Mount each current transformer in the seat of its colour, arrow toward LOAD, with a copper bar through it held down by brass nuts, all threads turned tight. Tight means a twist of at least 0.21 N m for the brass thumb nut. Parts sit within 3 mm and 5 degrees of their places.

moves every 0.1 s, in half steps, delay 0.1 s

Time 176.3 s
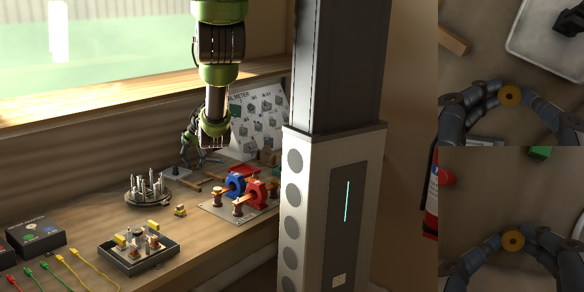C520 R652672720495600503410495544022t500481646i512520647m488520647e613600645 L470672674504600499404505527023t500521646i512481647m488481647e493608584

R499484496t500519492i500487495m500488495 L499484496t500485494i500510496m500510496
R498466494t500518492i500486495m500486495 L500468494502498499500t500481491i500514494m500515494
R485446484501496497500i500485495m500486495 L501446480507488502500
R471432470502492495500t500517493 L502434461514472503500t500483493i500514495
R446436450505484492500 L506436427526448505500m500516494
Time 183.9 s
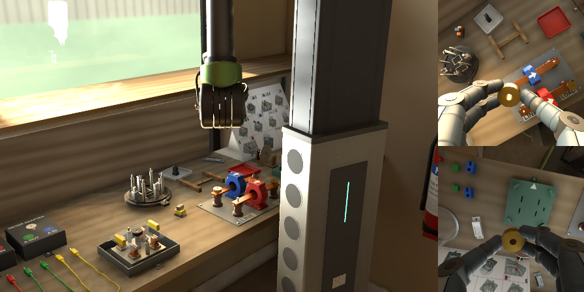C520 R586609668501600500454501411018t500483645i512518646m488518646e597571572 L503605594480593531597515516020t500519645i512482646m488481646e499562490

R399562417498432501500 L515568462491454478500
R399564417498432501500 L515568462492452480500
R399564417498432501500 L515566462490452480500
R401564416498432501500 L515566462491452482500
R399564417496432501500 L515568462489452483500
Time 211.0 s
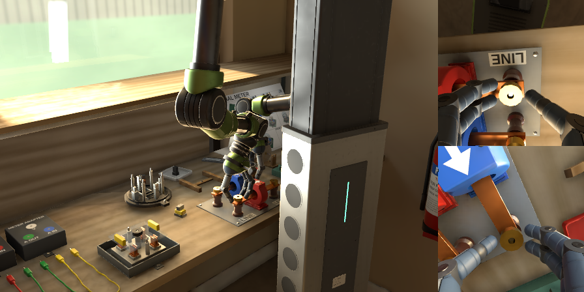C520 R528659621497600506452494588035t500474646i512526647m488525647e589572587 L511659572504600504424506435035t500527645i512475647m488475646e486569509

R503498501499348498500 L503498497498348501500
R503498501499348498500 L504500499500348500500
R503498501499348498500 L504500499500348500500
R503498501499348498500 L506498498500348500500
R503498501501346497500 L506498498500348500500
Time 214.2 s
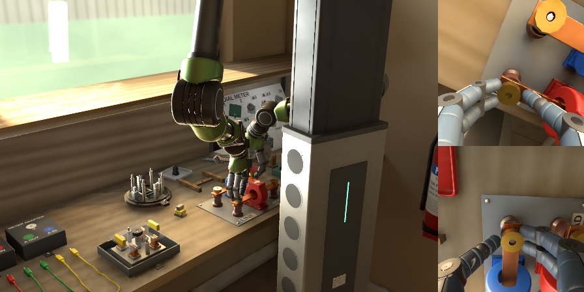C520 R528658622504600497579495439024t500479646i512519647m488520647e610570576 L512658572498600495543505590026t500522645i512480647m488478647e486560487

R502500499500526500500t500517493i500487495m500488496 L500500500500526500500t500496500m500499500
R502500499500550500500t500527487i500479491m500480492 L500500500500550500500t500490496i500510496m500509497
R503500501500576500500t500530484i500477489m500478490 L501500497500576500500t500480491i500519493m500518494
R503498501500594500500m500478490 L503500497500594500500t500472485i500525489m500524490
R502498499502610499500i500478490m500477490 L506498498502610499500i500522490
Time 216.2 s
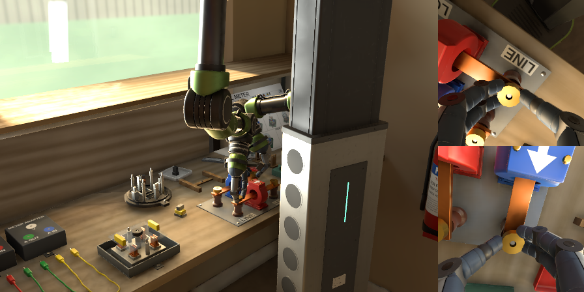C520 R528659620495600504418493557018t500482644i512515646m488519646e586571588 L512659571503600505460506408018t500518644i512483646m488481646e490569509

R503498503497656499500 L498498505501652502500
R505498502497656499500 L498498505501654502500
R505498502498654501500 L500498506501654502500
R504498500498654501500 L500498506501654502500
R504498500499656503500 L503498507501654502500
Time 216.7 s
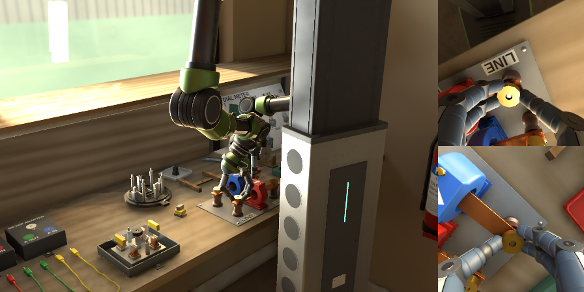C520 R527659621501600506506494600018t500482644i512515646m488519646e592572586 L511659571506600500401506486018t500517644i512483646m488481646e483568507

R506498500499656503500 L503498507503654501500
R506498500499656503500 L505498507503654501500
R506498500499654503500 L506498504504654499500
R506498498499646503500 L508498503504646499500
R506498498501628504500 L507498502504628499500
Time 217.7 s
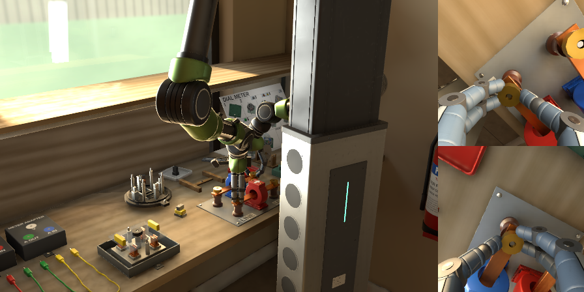C520 R527659622506600499596494473017t500482644i512515646m488518646e609570575 L511659572499600493507507600018t500518644i512484646m488481646e478560490

L504498500502506499500
hold
hold
Rt500523490i500483493m500478490 Lt500478490i500520492m500521492
R500498496500496500500t500510497i500493498m500490497 L504498500501494497500t500490496i500508497m500509497
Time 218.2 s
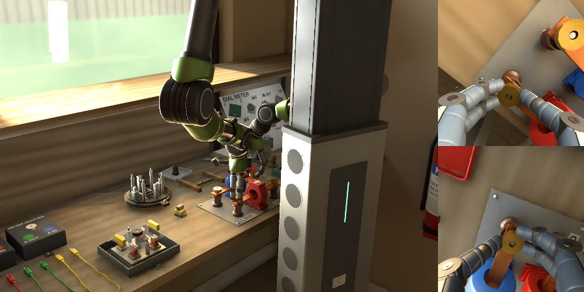C520 R528659622505600499594495465017t500482644i512515646m488519646e610570575 L511659572498600494515506599018t500518644i512483646m488481646e479560489

R500498494500476500500t500499500i500501500m500501500 L504498499499474498500t500501500i500499500m500499500
R502498493500452500500t500498500i500502500m500502500 L504498499500450500500t500502500i500498500m500498500
R502498493498422501500t500498500i500502500m500503500 L502498499500420500500t500503500i500497500m500497500
R500500496498400501500t500497500i500503500m500504500 L500498500502398499500t500503500i500497500m500497500
R500500496498382501500t500496500i500507500m500504500 L498498501503380501500t500505500i500493500m500496500
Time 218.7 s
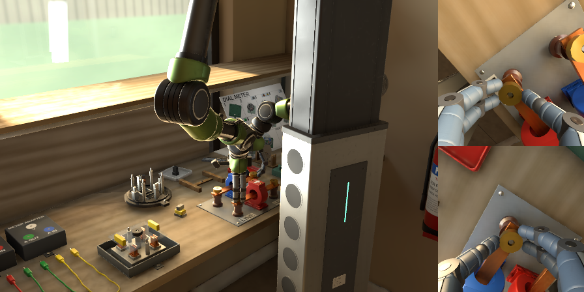C520 R528659621506600500599494491025t500478645i512518646m488521646e609570574 L512659572500600493489507599025t500522644i512480647m488478646e477561492

R499498496498370501500t500495500m500503500 L496498501503370501500t500506501
R499496496499364503500t500496500i500505500 L499498503503362503500t500504501i500496500
R499496498499360503500t500499500 L498498501503360501500t500501501
R501498497498358501500m500501500 L499498498501358502500
R501498497498358501500 L499498498501358502500
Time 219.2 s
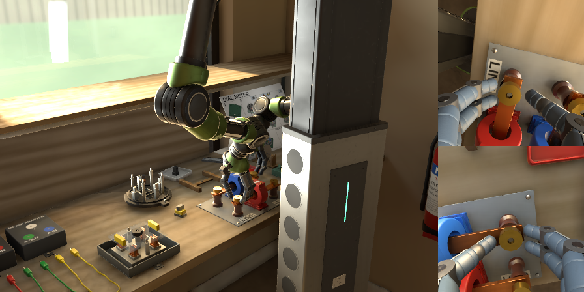C520 R528659621504600505570493571035t500473645i512525646m488525646e601571578 L511659572505600497416506554035t500527646i512474647m488475647e475564501

R503498497497358499500 L500498496499360503500
R504498499497360499500 L500498496498360501500
R504498499497360499500 L502498495498360501500
R504498499497360499500 L502500495498360501500
R504498499497360499500 L502500495498360501500
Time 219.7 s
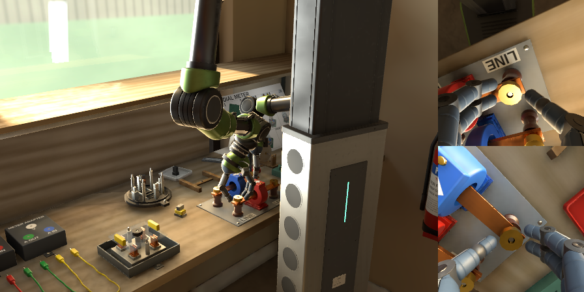C520 R528659621499600506483493598035t500473645i512525646m488525646e592572586 L511659572505600503407506463035t500526646i512474647m488475647e484568508

R504498499499360496500 L502500495498360501500
R504498499499360498500 L503498497498360501500
R503498501499360498500 L504498499498360501500
R503498501499360498500 L504498499498360501500
R503498501499360498500 L504498499500360500500
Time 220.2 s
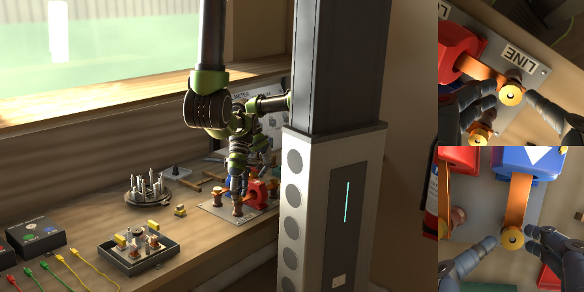C520 R528659621495600503410494544035t500473645i512525646m488525646e586571588 L512659572501600505476506403035t500526646i512474647m488475647e491569510

R503498501501360497500 L504498499500360500500
R503498501501360497500 L504498499500360500500
R502498499501388497500 L504498499500390500500
R502498499501430497500 L503498497500430500500
hold
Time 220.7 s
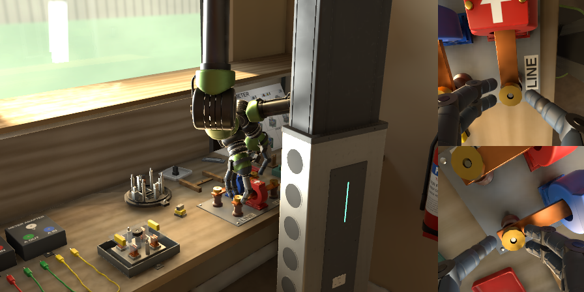C520 R528659622495600498409495458035t500473645i512525646m488525646e590572586 L512659572496600504560506420035t500526646i512474647m488475647e495568505

R502498499
hold
hold
Ri500499500m500499500 Lt500498500i500502500m500502500
Rt500504500i500495500m500496500 L502500499500502500500t500495500i500505500m500505500
R501500497500502500500 Lt500495500i500505500
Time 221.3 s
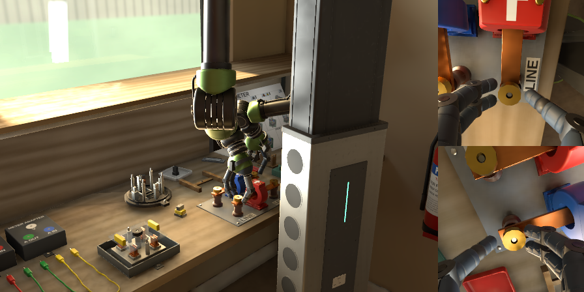C520 R529658622496600498413496451035t500473645i512525646m488525646e591572585 L512658571496600504566506425034t500526646i512475647m488475647e495568503

Ri500495500m500496500 L502500499500504500500t500495500i500505500m500505500
R502500499498504501500t500504500i500500501m500495500 Lt500495500i500505500m500505500
R502500499500506500500i500501500m500501500 L500500500500506500500t500495500i500505500m500500499
R502500499500526500500t500504501 L499500498500524500500t500499500i500506500m500499500
R502500499500550500500t500504501 L499500498500550500500t500493497i500505498m500506498
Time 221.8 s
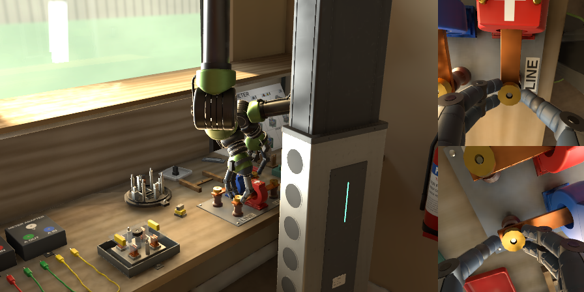C520 R529659621496600498412495452026t500479645i512522647m488522647e591572585 L512659571496600504565505424022t500520646i512481647m488479647e495568504

R501500497501582502500t500504500 L499500498500582500500t500482492i500512495m500514496
R501498497501608502500t500505500 L499500498500608500500t500481491i500514494m500516495
R500498496500624500500t500505498i500496499m500497499 L497500499498624501500t500480491i500515494m500516495
R500498496500632500500t500514494i500489497m500490497 L497498499498632501500t500478490i500517493m500518494
R499498496499634498500t500521490i500482494m500484495 L496498501498636501500t500475488i500519492m500520492
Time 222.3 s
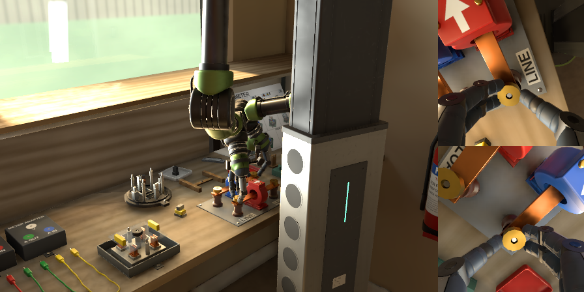C520 R529659621494600501400494503023t500482646i512523647m488523646e587572587 L512659571499600506518506402019t500518645i512483646m488481646e493569507

R499498496500636500500t500526486i500478491m500481493 L496498501498638501500t500473486i500521491m500522491
R497498497500636500500t500528484i500476490m500480492 L496498501498638501500t500471485i500522490m500523490
R497498497500638500500 L497498503501636502500
R496498500498638501500t500527485 L497498503501636502500t500472485
R496498500499638503500 L500498504501636502500
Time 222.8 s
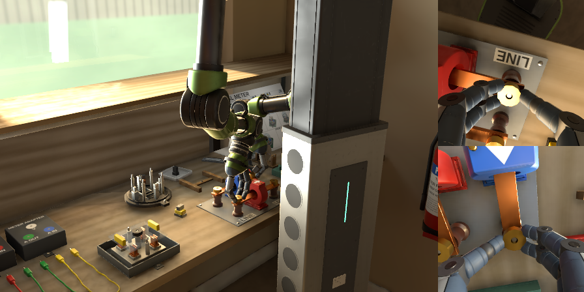C520 R529659620497600505441494581018t500485644i512521646m488519645e588572588 L511659571504600504433505426018t500518645i512483646m488481646e488569510

R494498502501638502500 L500498504501638502500
R495498504501638502500 L500498506500638500500
R495498504501638502500 L500498506500636500500
R498498505501638502500 L502498506501636502500
R498498507501636502500 L504498505501636502500
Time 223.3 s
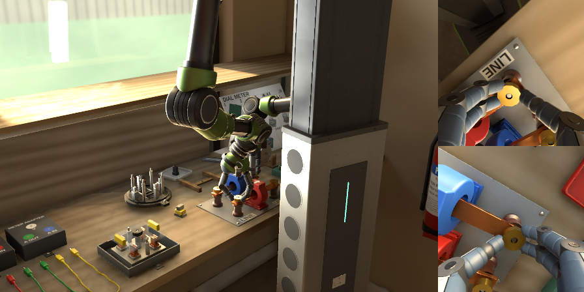C520 R528659620503600505529494596018t500484644i512521646m488518645e595572584 L511659572506600499401506509018t500517644i512483646m488481646e481567506

R500496506501630502500 L504498505501630502500
R500496506501596504500 L504498505501596502500
R502496506501558504500
hold
L503496503502510499500
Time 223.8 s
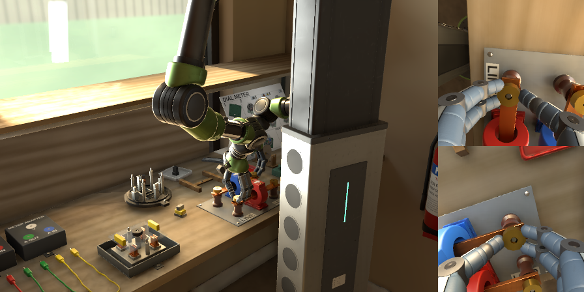C520 R527659620505600502587495550018t500484644i512521646m488518645e602571578 L511659572503600496433505574018t500517644i512483646m488481646e475564500

hold
hold
hold
Rt500521490i500482494m500487495 L505498502500500500500t500479491i500518493m500518493
R504498505502494499500t500508497i500494498m500495498 L504498500500496500500t500493497i500506498m500506498
R506498504502474499500t500499500i500501500m500501500 L504498500500476500500t500501500i500499500m500499500
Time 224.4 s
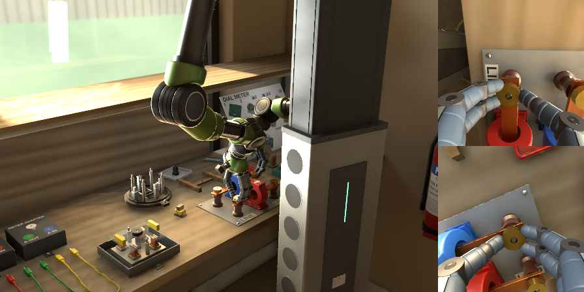C520 R527659620505600501589495546018t500484645i512521646m488518645e603571577 L511659572503600496436505577019t500517644i512482646m488481646e474563500

R505498502502450499500t500498500i500502500m500502500 L503498501500452500500t500502500i500498500m500498500
R505498502503422501500t500498500i500503500m500504500 L502498499500424500500t500503500i500497500m500497500
R504498500503402501500t500498499i500504500m500505500 L502498499500404500500t500503500i500496500m500497500
R504500499500392500500t500494500m500504501 L500500496500390500500t500505500i500495500m500496500
R504498499500392500500t500493500i500501500 L500500496499390503500i500495500m500497500
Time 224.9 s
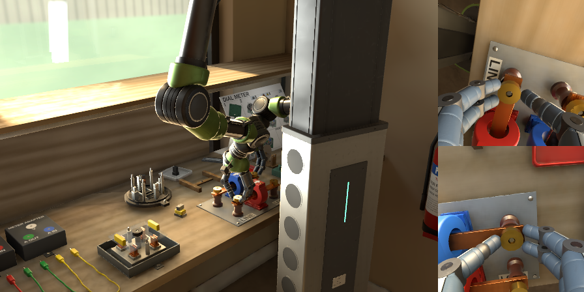C520 R528659621504600504568494573027t500479645i512524646m488522645e600572580 L511659572505600497415506553026t500521645i512478647m488477646e476565503

R503498497497420499500m500502501 L499500496499418503500t500504501i500497500
R501498497t500498500 Li500499500
hold
R500498500500494500500
R502498499 L501498497
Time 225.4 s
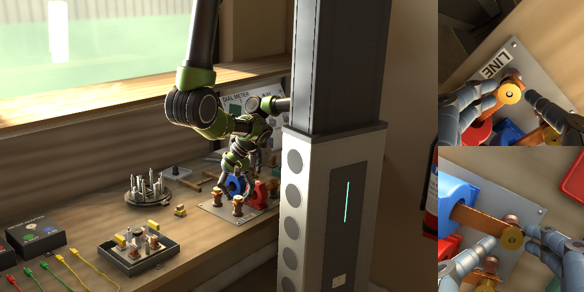C520 R528659620502600505526495597035t500473645i512525646m488525646e594572584 L511659572505600500400505505035t500526646i512474647m488474646e481567507

hold
R502500499
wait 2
Rt500504500i500496500m500496500 Lt500495500i500505500m500505500
R502498499500502500500
Rt500504500i500496500m500495500 L502500499500502500500t500495500i500505500
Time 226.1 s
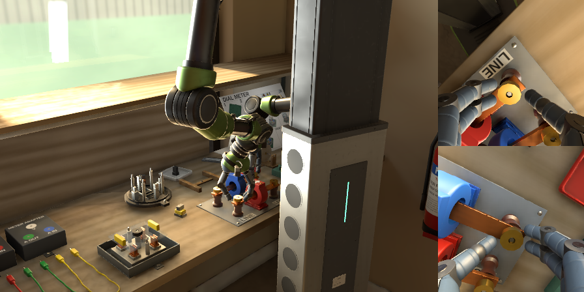C520 R528659621501600505525495597034t500473645i512524646m488524646e594572584 L511659572505600500400505505034t500526646i512475647m488475646e481567507

Rt500504500i500496500m500495500 Lt500495500i500505500m500505500
R501500497500502500500t500504500i500496500m500496500 Lt500495500i500505500m500505500
R499500498500506500500t500504500i500496500m500495500 L502500499500506500500t500499500i500506500m500505500
R499500498500526500500t500499500i500501500m500495500 L500500500500526500500t500494497i500505498m500504498
R500500500500550500500t500501500i500499500m500499500 L500500500500550500500t500482492i500513495m500512495
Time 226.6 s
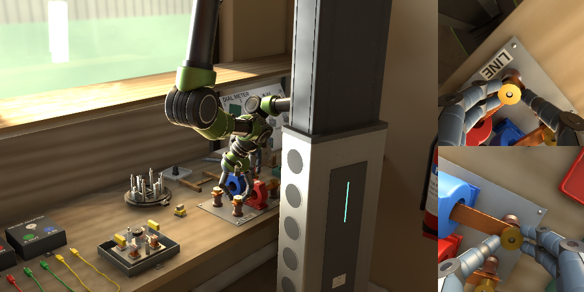C520 R528659621502600505526495596023t500479645i512520647m488518647e594572584 L511659572505600499400505506023t500521646i512481647m488481647e481567507

R500500500500576500500t500511496i500491497m500492497 L500500500500576500500t500472486i500521491m500520492
R498500501500594500500t500521491i500484494m500485493 L503498501500594500500t500471485i500524489m500521491
R498498501503604501500t500519492i500487495m500486494 L502498499500604500500i500525489
R496498501503604501500t500521491i500485494m500486494 L501498497500604500500i500526488m500517492
R498496501501578502500t500523490i500483494m500484494 L500498496501580502500i500528488m500515494
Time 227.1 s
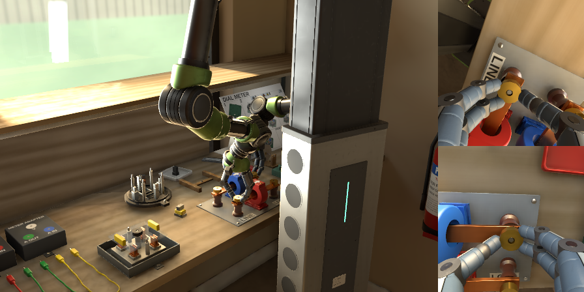C520 R528659621505600503567494574019t500480644i512518646m488516646e599572580 L511659573505600497414506550017t500517644i512479647m488486645e477565504

R499496503501546502500t500526488i500481492m500482492 Lt500474487
R499496503t500528486i500479491m500479491
Li500529487m500511495
L493498492500504500500
hold
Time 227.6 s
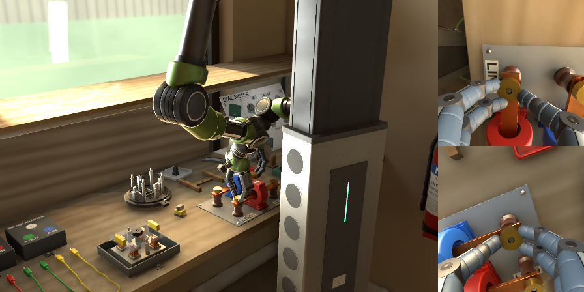C520 R528659620505600502588495547019t500481644i512517646m488515646e603571577 L512659573503600496436505576015t500516643i512479647m488489644e475564501

hold
Li500530486
R499498503503508501500
R500498504502546499500
R500498504502580499500
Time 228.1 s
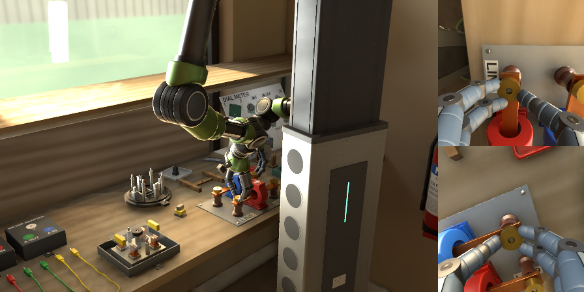C520 R528659620505600502589495546019t500481644i512517646m488515646e603571577 L512659573504600496437505577015t500516643i512479647m488489644e474564500

R498496505501578502500
hold
hold
R499496503503510501500
hold
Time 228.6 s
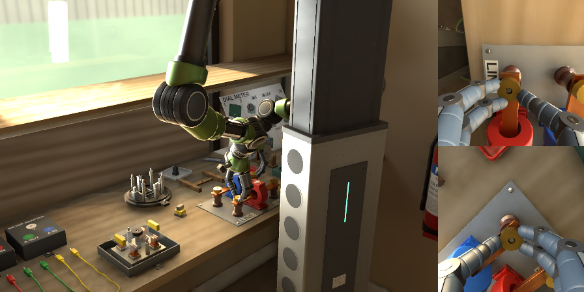C520 R527659621505600500599495510019t500481644i512517646m488516646e607571575 L512659573504600497437505577015t500516643i512479647m488489644e474564500

R501498502502502499500
hold
R501498502502506499500 Lt500476488i500531485m500510495
R501498504502534499500
R501498504501566497500i500480492m500477490
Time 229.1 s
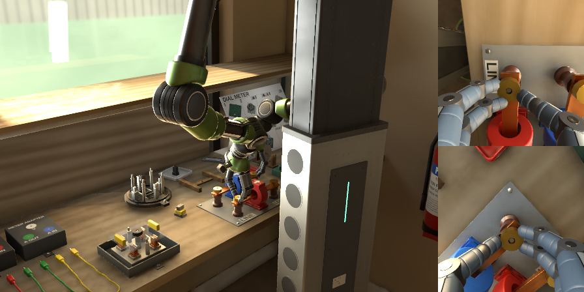C520 R527659621505600500600495508019t500481644i512517646m488517646e607571575 L512659573504600496437505577015t500516643i512479647m488489644e474564500

R501498504502578499500t500526488i500482493m500477490
R500498500502560499500i500484494
R499498498503534501500t500527487m500476489
Ri500485493m500475488
hold
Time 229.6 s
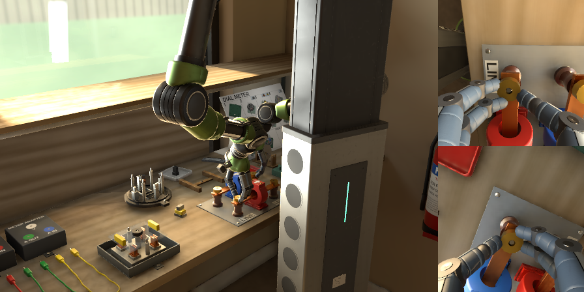C520 R528659622506600498595494471017t500481644i512514645m488518647e609570575 L512659573504600496437505577015t500516643i512479647m488489644e474564500

hold
R501498497500502500500
hold
hold
Lt500477489i500532484m500509496
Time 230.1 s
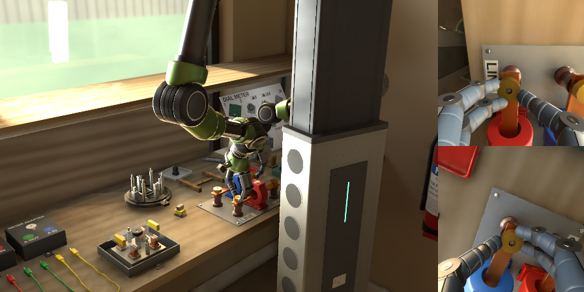C520 R528659622505600499595495469017t500481644i512514645m488518647e609570575 L512659573504600496437505577015t500516643i512479647m488489644e474564500

Rt500517493i500491496m500484493
Rt500503499i500498499m500497499
R501498497500492500500t500499500i500501500m500501500
R500498496500470500500t500498500i500502500m500502500
R500498496500442500500t500497500i500504500m500503500
R499498496500412500500t500496500i500508500m500506500
R499498496500390500500t500494501i500509501
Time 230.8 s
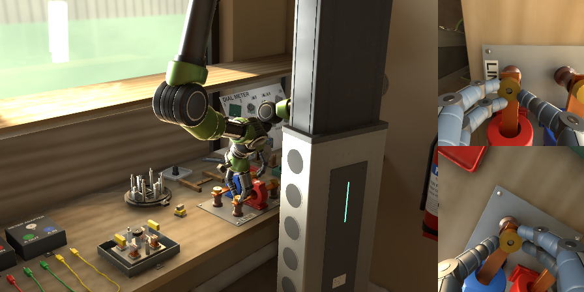C520 R528659621506600499599494487025t500477644i512517646m488521647e609570574 L512659573504600496437505577015t500516643i512479647m488489645e474564500

R496498495500376500500t500494501i500506501
R496496495501370502500t500495501
R498498494499368503500t500500501i500501500
R499498496498368501500t500502500i500501500
R501498497498368501500
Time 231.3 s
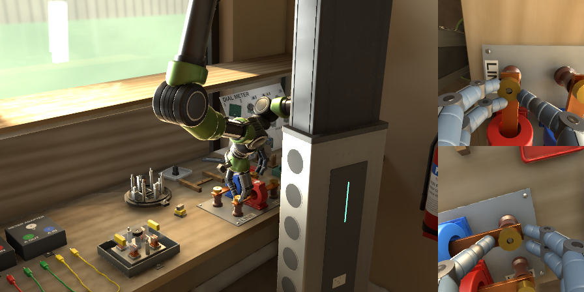C520 R528659621505600504577494564037t500471646i512525646m488526647e602571578 L512659573504600496437505577015t500516643i512479647m488489645e474564500

R501498497497382499500 Lt500477490i500533483
R500498496497418499500t500501500
R499498496
hold
R499498498
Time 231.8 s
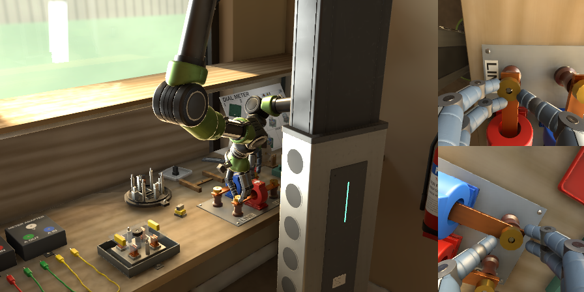C520 R528659621502600505526495596035t500473645i512525646m488526647e595572584 L512659573504600496437505577015t500516644i512479647m488489645e474564500

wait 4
R499498496
hold
hold
hold
Rt500503500i500498500m500497500
R501500497500502500500t500505500i500495500m500495500
Rt500505500m500495500 Li500533482m500508497
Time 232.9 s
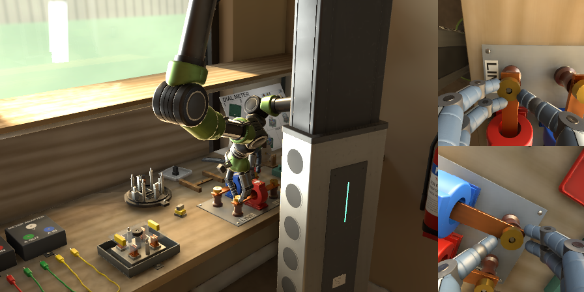C520 R528659620502600505525495597032t500475646i512524646m488524647e594572584 L512659573504600497437505577015t500516644i512479647m488489645e474564500

Rt500505500i500495500m500495500
R499498498500502500500t500505500i500495500m500495500
R499498496500506500500t500505500i500501500m500495500
R499498496501526502500t500499500i500501500m500495500
R497500499501550502500t500502499i500498499m500499499
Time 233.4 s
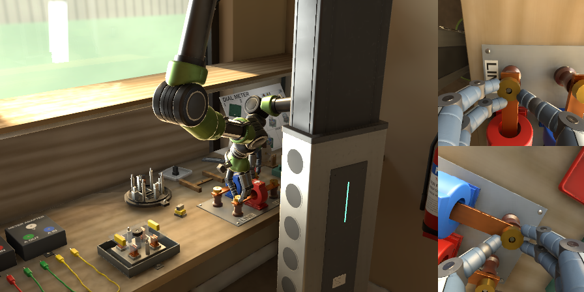C520 R528659620502600505527495596022t500480646i512522647m488518647e594572584 L512659573504600497437505577015t500516644i512479647m488489645e474564500

R497500499502576499500t500512495i500488496m500491496
R497500499500594500500t500522491i500482494m500485494
R496498500502604499500t500520492i500485495
R496498501501604502500t500522491i500484495m500484494
R495496504501580502500t500525488i500481493m500486494
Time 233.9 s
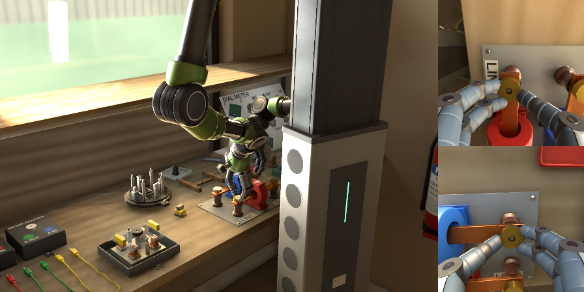C520 R528659620505600503572494569017t500482645i512519646m488513645e599572580 L512659573504600497437505577015t500516644i512479646m488489645e474564500

Rt500527486i500478491m500485493
Rt500530484i500475489m500483492
R499498503503508501500t500529485i500476490m500481492
Rm500480491 Lt500478490i500534482
Ri500477490
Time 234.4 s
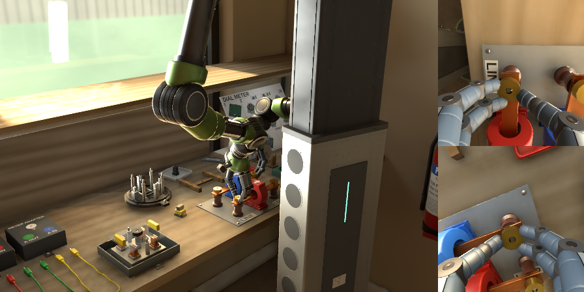C520 R527659620505600502588495547017t500482644i512519646m488515646e603571577 L512659573504600497437505577015t500516644i512479646m488489645e474564500

hold
R499498503500508500500
R499498503502544499500
R500498504502580499500
R499498503502578499500
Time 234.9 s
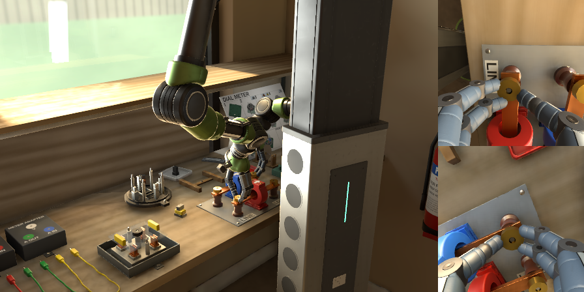C520 R527659621505600502593494537017t500482644i512518646m488515646e604571577 L512659573504600497437505577015t500516644i512479646m488489645e474564500

R500498500501554502500
hold
hold
hold
hold
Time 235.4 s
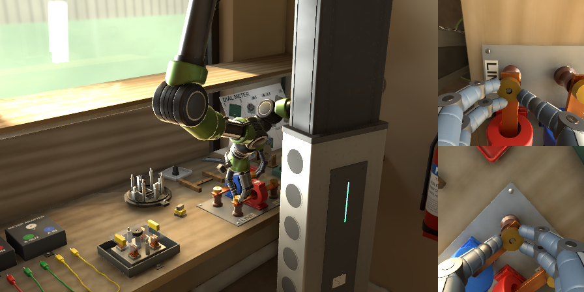C520 R527659621505600500599495509018t500482645i512518646m488517646e607571575 L512659573504600497437505577015t500516644i512479646m488489645e474564500

R502498499501536497500
R503498501501570497500
R503498501502584499500
R502498506503564501500
Rm500484493 Li500534480
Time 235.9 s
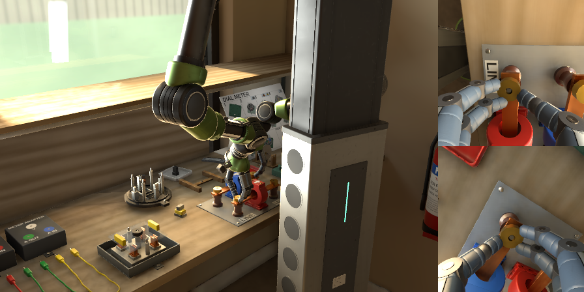C520 R527659620506600498598493479016t500482645i512519646m488512645e609570575 L512659573504600497437505577015t500516644i512479646m488489645e474564500

hold
Ri500475489
hold
hold
Rt500518492i500484494m500491496 Lt500486495i500522491m500505498
Rt500503499i500497499m500498499 L493500492498498501500t500498499i500504499m500501500
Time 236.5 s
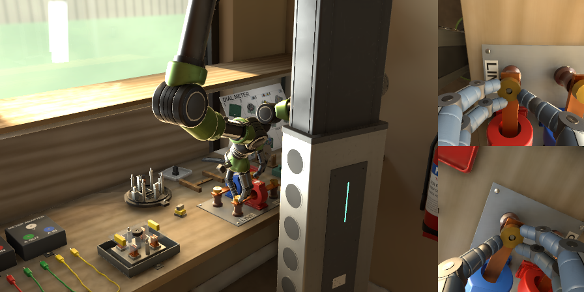C520 R527659620505600498595494470016t500482645i512519646m488512645e610570575 L512659573504600497437505577015t500516644i512479646m488489645e474564500

R505500507502502499500t500499500i500501500m500501500 Lt500501500i500499500m500499500
R504500505500498500500t500498500i500503500m500502500 L495500491496494501500t500502500i500498500m500497500
R501500504500480500500t500498500i500504500m500503500 L495500491496478501500t500503500i500497500m500496500
R501500504500458500500t500495500i500506500m500508500 L495500491498456501500t500506500i500495500m500491500
R501500502502430499500t500494500i500504500m500511500 L495500493498428501500t500507500m500488500
